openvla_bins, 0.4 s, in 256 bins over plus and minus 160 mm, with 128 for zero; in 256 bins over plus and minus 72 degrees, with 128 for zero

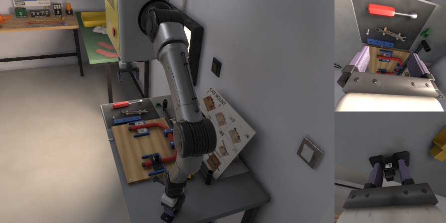R 19 394 1098, -6 81 58, 52 -48 71, 40. L -227 -195 1566, -1 88 47, 94 -16 32, 94. Base. Camera 993, 6 -81 -58

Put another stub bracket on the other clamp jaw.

128 128 128 128 128 128 1 128 128 128 128 128 128 255 128 128 128
